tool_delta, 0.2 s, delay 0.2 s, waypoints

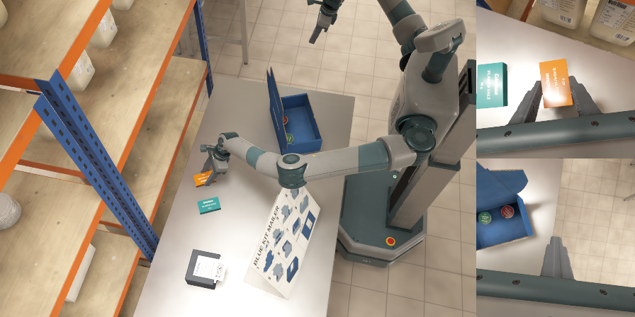R 259 1304 1370, -25 97 6, 24 0 97, 0. L -218 1608 874, -45 88 -14, -29 0 96, 53. Base. Camera 1626, -4 86 51, 100 5 0

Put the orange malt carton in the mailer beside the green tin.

R500500500500500500500 L518504419500499500490 B500500500
